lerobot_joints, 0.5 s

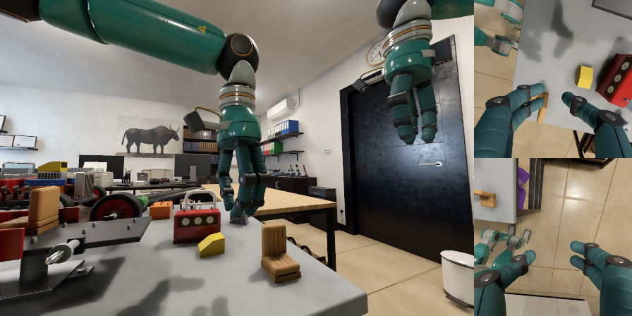R joints 126 105 -67 117 117 -106 115, 393 -348 216, 0 0 -100, 35 -94 0, 48, tips 0 -33 145, 12 32 147, -12 32 147. L joints 141 37 -92 99 -67 78 111, 425 -52 101, -1 1 -100, 92 39 0, 24, tips 0 21 145, 12 -20 147, -12 -20 147. Torso joints 355. Base. Camera 178 -14 155, 99 -16 7, -16 -99 0
{"right_j1.pos": 125.6, "right_j2.pos": 105.3, "right_j3.pos": -67.3, "right_j4.pos": 117.4, "right_j5.pos": 116.9, "right_j6.pos": -106.1, "right_j7.pos": 114.9, "right_grip.pos": 38, "right_thumb_x.pos": 0.0, "right_thumb_y.pos": -33.1, "right_thumb_z.pos": 145.4, "right_index_x.pos": 11.5, "right_index_y.pos": 31.9, "right_index_z.pos": 146.5, "right_middle_x.pos": -11.5, "right_middle_y.pos": 31.9, "right_middle_z.pos": 146.5, "left_j1.pos": 140.7, "left_j2.pos": 36.8, "left_j3.pos": -91.6, "left_j4.pos": 99.5, "left_j5.pos": -67.1, "left_j6.pos": 78.0, "left_j7.pos": 110.9, "left_grip.pos": 19, "left_thumb_x.pos": 0.0, "left_thumb_y.pos": 21.1, "left_thumb_z.pos": 145.2, "left_index_x.pos": 11.5, "left_index_y.pos": -19.9, "left_index_z.pos": 146.9, "left_middle_x.pos": -11.5, "left_middle_y.pos": -19.9, "left_middle_z.pos": 146.8, "t1.pos": 354.5, "forward.pos": 0.0, "left.pos": 0.0, "turn_left.pos": 0.0}

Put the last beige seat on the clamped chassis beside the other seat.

{"right_j1.pos": 125.7, "right_j2.pos": 105.3, "right_j3.pos": -67.3, "right_j4.pos": 117.4, "right_j5.pos": 117.0, "right_j6.pos": -106.1, "right_j7.pos": 114.9, "right_grip.pos": 38, "right_thumb_x.pos": 0.0, "right_thumb_y.pos": -33.1, "right_thumb_z.pos": 145.4, "right_index_x.pos": 11.5, "right_index_y.pos": 31.6, "right_index_z.pos": 146.5, "right_middle_x.pos": -11.5, "right_middle_y.pos": 31.6, "right_middle_z.pos": 146.5, "left_j1.pos": 139.6, "left_j2.pos": 25.7, "left_j3.pos": -90.6, "left_j4.pos": 87.9, "left_j5.pos": -68.1, "left_j6.pos": 78.2, "left_j7.pos": 96.5, "left_grip.pos": 20, "left_thumb_x.pos": 0.0, "left_thumb_y.pos": 21.7, "left_thumb_z.pos": 145.3, "left_index_x.pos": 11.5, "left_index_y.pos": -20.3, "left_index_z.pos": 147.1, "left_middle_x.pos": -11.5, "left_middle_y.pos": -20.0, "left_middle_z.pos": 146.9, "t1.pos": 354.3, "forward.pos": 0.0, "left.pos": 0.0, "turn_left.pos": 0.0}
